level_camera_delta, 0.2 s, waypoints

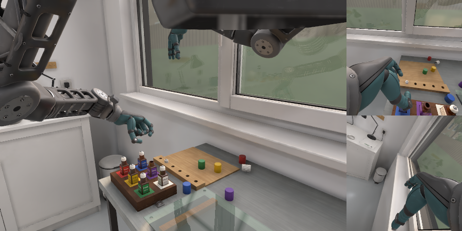R 6 11 1035, 0 100 0, -27 0 96, 96, tips 15 -12 123, 21 106 124, 4 106 125, -13 107 122. L -107 299 764, 49 82 -29, -52 0 -86, 30, tips 16 -14 112, 16 -74 108, 7 -43 74, -10 -40 66. Camera 432, -1 27 96, 100 3 0

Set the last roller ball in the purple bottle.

R500500499500500500500 L530519519520521526489t501490494i501505500m500500500r500500500
